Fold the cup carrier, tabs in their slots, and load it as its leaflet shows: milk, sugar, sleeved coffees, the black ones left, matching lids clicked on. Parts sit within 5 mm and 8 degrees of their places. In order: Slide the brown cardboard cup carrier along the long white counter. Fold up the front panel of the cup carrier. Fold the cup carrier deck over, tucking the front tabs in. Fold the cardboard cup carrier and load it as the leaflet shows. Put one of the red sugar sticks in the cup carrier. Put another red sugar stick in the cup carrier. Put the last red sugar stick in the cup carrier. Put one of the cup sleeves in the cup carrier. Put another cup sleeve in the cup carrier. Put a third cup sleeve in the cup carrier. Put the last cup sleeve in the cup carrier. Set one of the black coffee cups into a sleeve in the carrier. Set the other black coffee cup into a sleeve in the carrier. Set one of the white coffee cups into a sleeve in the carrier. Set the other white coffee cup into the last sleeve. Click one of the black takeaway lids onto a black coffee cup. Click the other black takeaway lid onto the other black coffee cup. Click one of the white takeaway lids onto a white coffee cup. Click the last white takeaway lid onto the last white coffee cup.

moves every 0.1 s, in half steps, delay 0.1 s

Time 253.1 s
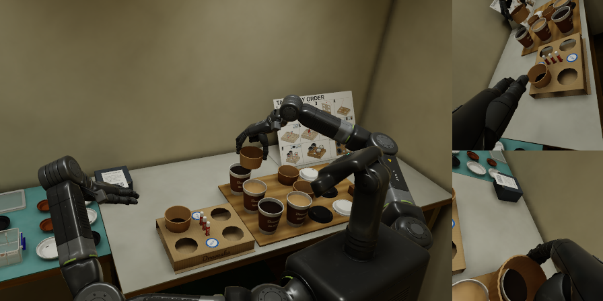C531 R537680546500600501407500537079t515501625i524597626m506594626r490543556l478542551e634653518 L438679451500600500448500415030t556396575i526357596m504347602r482355597l460377585e456668374

R436500404500490500500
R436500404498490501500
R436504404498490501500
R434502405499492503500e439486490
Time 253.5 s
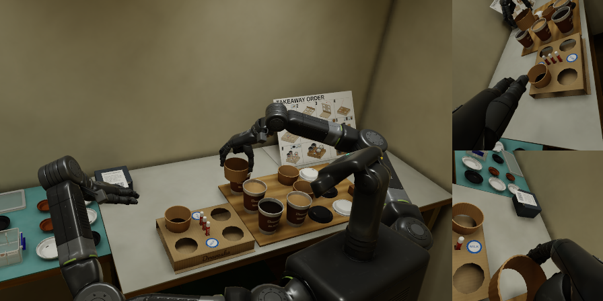C531 R523680526501600500405501530079t515501625i524597626m506594626r490543556l478542551e624650517 L438679451500600500447500415030t556396575i526357596m504347602r482355597l460377585e456668374

R434500405501492502500e434482483
R436500404500490500500e431486480
R436502404500490500500e430486476
R436502406501492502500
